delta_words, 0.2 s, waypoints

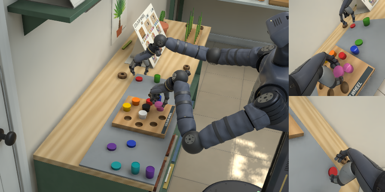R 42 1041 1796, 1 100 0, -100 1 -6, 49, tips 15 15 124, 23 79 126, 6 79 125, -10 40 66, -21 39 59. L 141 1018 1470, 0 100 0, 80 0 -60, 35, tips 15 -21 124, 24 -71 125, 6 -72 125, -10 -42 56, -22 -41 51. Base. Camera 1111, 4 55 83, 100 -7 0

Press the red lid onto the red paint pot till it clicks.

R right 1 down 7 away 18 tipaway 0 close 1t500500500i500500500r500501500l500500500 L right 3 down 3 away 17 tipaway 0 close 15t501486497i499507499m500506498r500500500l501500501 B500500500
